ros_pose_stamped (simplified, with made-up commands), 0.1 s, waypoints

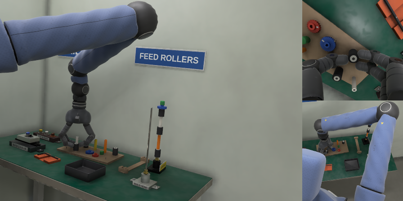R 509 225 30, -1 1 -100, -94 34 1, 16, tips 0 -20 158, 15 20 160, -15 17 159. Camera 221 -1060 441, 44 89 -13, 90 -43 9
pose: {position: {x: 0.5094, y: 0.2247, z: 0.0296}, orientation: {x: 0.575, y: -0.818, z: -0.006, w: 0.000}}
gripper: {position: 0.0161}
thumb: {thumb_x: 0.0000, thumb_y: -0.0200, thumb_z: 0.1576}
index: {index_x: 0.0152, index_y: 0.0198, index_z: 0.1599}
middle: {middle_x: -0.0152, middle_y: 0.0174, middle_z: 0.1589}

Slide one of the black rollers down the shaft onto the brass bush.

pose: {position: {x: 0.5233, y: 0.2070, z: 0.0681}, orientation: {x: 0.578, y: -0.816, z: -0.005, w: 0.000}}
gripper: {position: 0.0133}
thumb: {thumb_x: 0.0000, thumb_y: -0.0190, thumb_z: 0.1573}
index: {index_x: 0.0152, index_y: 0.0171, index_z: 0.1590}
middle: {middle_x: -0.0152, middle_y: 0.0177, middle_z: 0.1589}
